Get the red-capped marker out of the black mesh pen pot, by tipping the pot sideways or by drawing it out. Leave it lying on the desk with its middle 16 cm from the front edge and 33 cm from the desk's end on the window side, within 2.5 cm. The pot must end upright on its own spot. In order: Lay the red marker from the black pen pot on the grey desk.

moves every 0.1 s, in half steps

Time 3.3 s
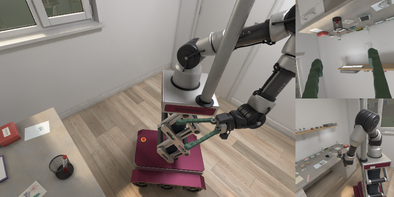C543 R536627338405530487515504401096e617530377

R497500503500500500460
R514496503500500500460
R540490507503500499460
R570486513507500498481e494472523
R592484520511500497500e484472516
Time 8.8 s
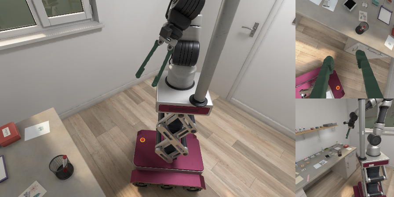C543 R501582364456586472411463527048e557490457

R411576469499512502500
R415574476501508504500
R411572481500506506500
R400570484498504506500
R399566486497504508500
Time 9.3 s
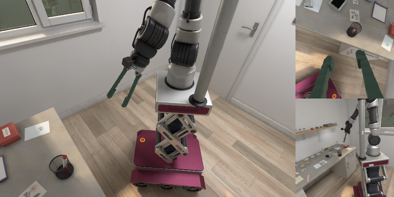C543 R470603357452584476415461536048e548487425

R420556488497502508500
R449544487496500505500
R508502503499500502500
hold
hold
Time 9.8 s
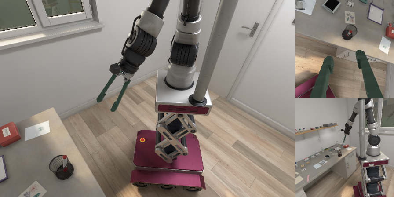C543 R463607356450583476416460537048e543488414

hold
hold
R506508500
R496516499
R478528489501498498500
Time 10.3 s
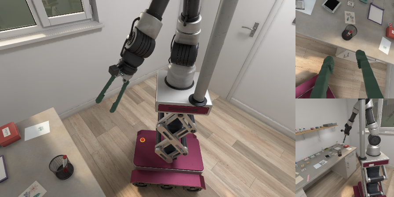C543 R461609356450583476416460536048e543489412

R460544480499498497500
R446554480497498497500
R441562481497494497500
R437568481495492496500
R435572481493492496500
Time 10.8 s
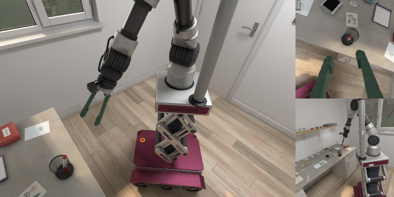C543 R445622350455585472413464534048e527497395

R434572482491492495500
R438574484489490496500
R442574485487488496500
R446578486487488496500
R447580489484488497500
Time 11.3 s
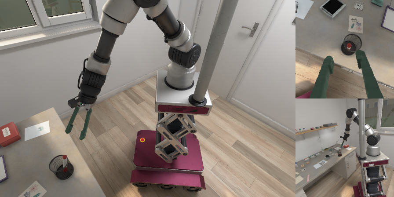C543 R427642346462584461408472528048e502513387

R453582489484488499500e394602484
R459582484485490501500
R468574481487494502500
R477560482487494502500
R487542483489496503500
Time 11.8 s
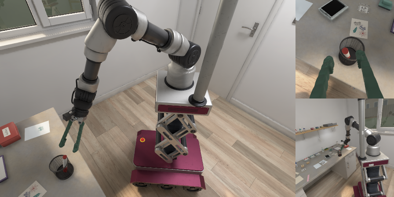C543 R414664341467578446406476523048e483534382

R494528485492498504500
R501512492
hold
R504498499498500499500
hold
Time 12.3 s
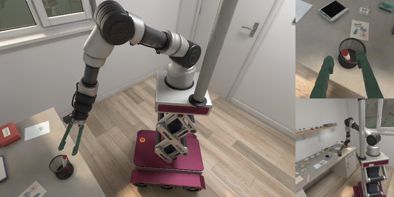C543 R413666339467576444406476524048e481538381

hold
hold
R506498500
R508498501
R511498499
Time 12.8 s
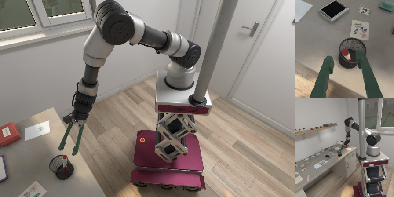C543 R414666340467576444406476524048e481538382

hold
hold
R506498500
hold
R504500499
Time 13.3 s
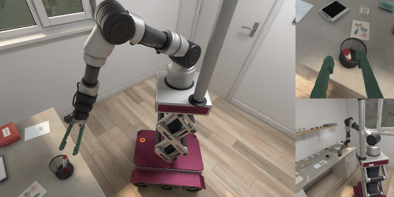C543 R414666340467576444406476524048e481538381

R496514492
R488530485
R485538482
R485538480
R490530484
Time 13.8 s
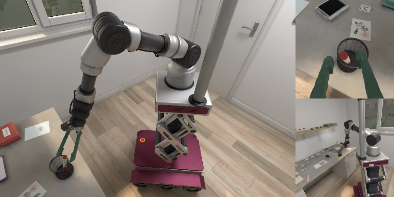C543 R410675335467576444406476524048e477546380

R497520491
R501508496
hold
hold
R505500497499500502462
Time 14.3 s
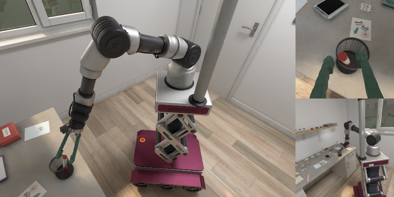C543 R409677335467575444406476524048e476549379

hold
R506500500
hold
hold
hold
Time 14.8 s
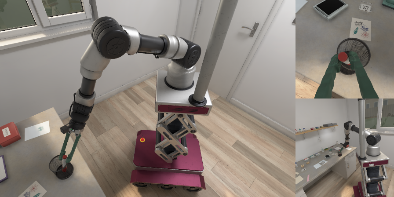C543 R409677335466575443406476524015e476549379

R506498500500500500493
R506484500e489510509
R505466497
R505442497
R505422497
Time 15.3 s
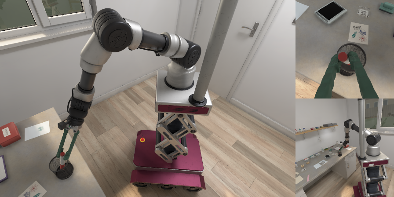C543 R409670334466575444406475524015e479543380

R507410498
R507410498e508456532
R506426496
R506448496
R504474499
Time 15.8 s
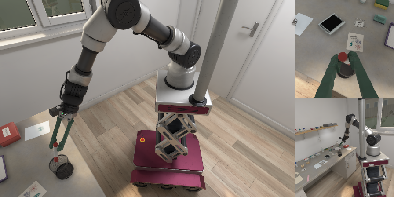C543 R409649334466575444406475524015e485528386

R504492499500500500500
hold
hold
R490500511504494506500
R471500524511488512500
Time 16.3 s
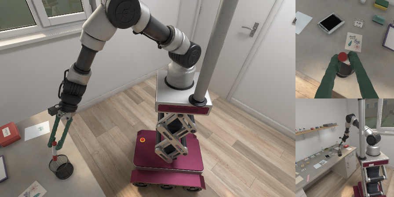C543 R406648335466576445406472520015e485527387

R460504531516480520500
R460510531524472529500
R463514530529468533500
R465516529531466533500
R465522529530466535500
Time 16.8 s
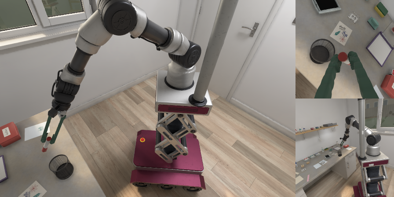C543 R395652344459579454416447484015e483532385

R466526527530466535500
R467530525530464535500e476566471
R470532526530464535500
R473534523530466537500
R474536521530466537500
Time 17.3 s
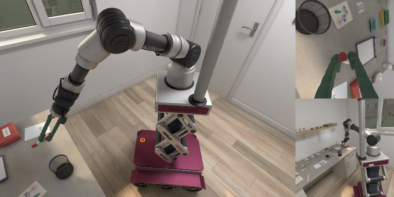C543 R385661350448575460449435444015e482543376

R475540519530466535500
R477540518530466535500
R479542518532466536500
R480542516532466538500
R483544513530466535500
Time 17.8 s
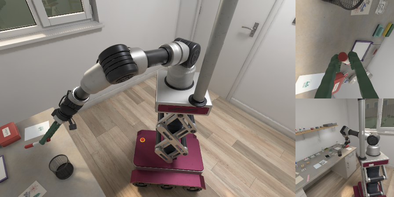C543 R377673355437568462493447416015e484564362

R485546514530466535500
R485544512529466535500
R489546509529466535500
R491544508529468535500
R493544508527468534500
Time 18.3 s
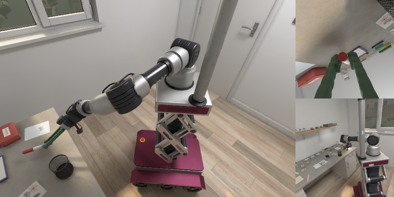C543 R373684357430558459531473409015e487593356

R496546505524472529500
R496548505520478523500
R497548503514486515500
R499546504506494508500
R501534503
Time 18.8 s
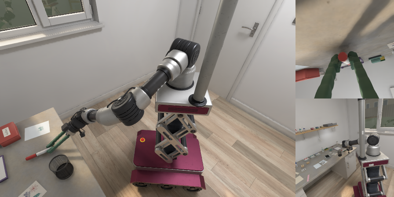C543 R372698358428552454551495414015e488613359

R504524501
R504510501500500500500
hold
hold
R504500501500500500522
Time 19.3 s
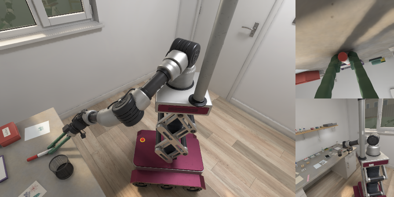C543 R372701358428552454551495414015e488616360

hold
hold
R501500504
hold
hold
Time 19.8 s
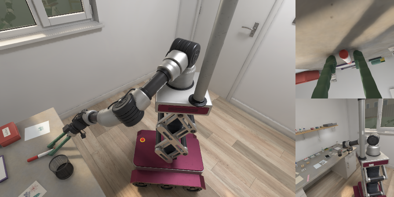C543 R372701358428552454551495414037e488616360

R501496503
R503482503
R504466501503500497500
R509450503508500490500
R515438505510500482500
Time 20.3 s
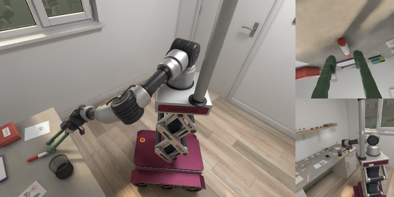C543 R373693359430557456551496414037e488609357

R523436512514500477500e481428500
R530434516517500474500
R535438520517500474500
R535442520515500475500
R530458518510500482500
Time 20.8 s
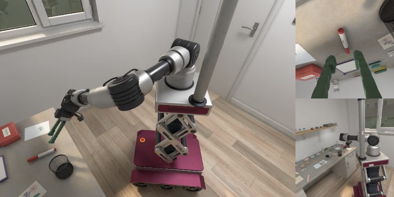C543 R380677364445576465550497413037e489586353

R521470513506500489500
R513486506
hold
R504500499
hold
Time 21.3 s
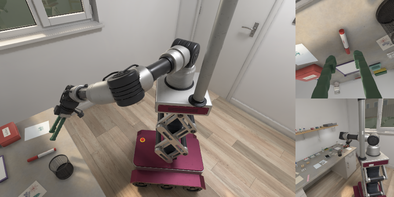C543 R382674365447578466550496413037e490581353

hold
hold
R502498501
hold
R502498501
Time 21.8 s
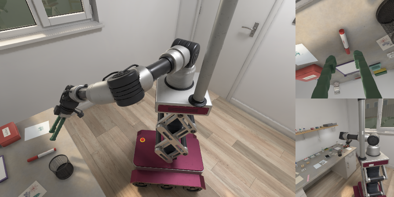C543 R382675365447578466550496413037e490581353

hold
hold
hold
hold
hold
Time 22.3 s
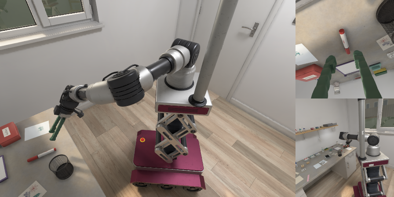C543 R382675365447578466550496413037e490581353

hold
hold
hold
hold
hold
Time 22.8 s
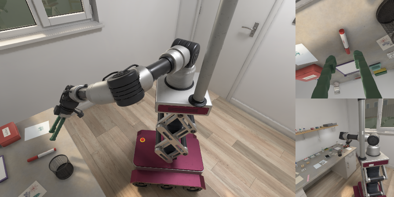C543 R382675365447578466550496413037e490581353

hold
hold
hold
hold
hold
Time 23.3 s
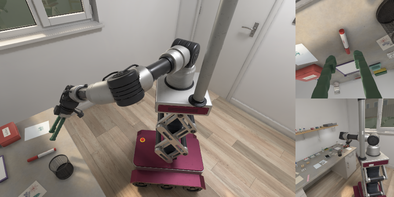C543 R382675365447578466550496413037e490581353

done
